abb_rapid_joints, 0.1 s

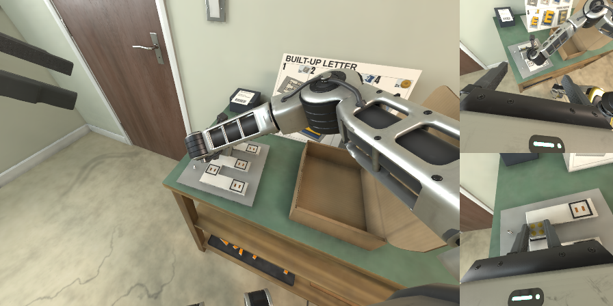R joints 87 3 -120 78 -135 81 121, 572 -66 39, 67 -38 -64, -49 -87 1, 31. L joints 58 49 -9 122 -77 97 -1, 381 171 370, 33 -70 -64, -91 -42 0, 110. Torso joints 412. Base. Head -9 46. Camera 119 -13 466, 68 -11 -72, -16 -99 0
T_ROB_R: MoveAbsJ [86.8,3.1,-120.5,77.5,-135.4,80.5,121.4], vmax, fine, tool0;
T_ROB_R: g_MoveTo 30.7;
T_ROB_L: MoveAbsJ [58.4,48.8,-9.2,121.5,-77.2,97.2,-0.5], vmax, fine, tool0;
T_ROB_L: g_MoveTo 110.0;
Set_torso [411.7];
Set_base [0.0,0.0,0.0];
Set_head [-9.3,46.2];

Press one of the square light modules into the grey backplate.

T_ROB_R: MoveAbsJ [86.1,2.8,-120.7,76.8,-135.8,80.1,121.5], vmax, fine, tool0;
T_ROB_R: g_MoveTo 1.5;
T_ROB_L: MoveAbsJ [58.4,48.7,-9.3,121.4,-77.3,97.2,-0.6], vmax, fine, tool0;
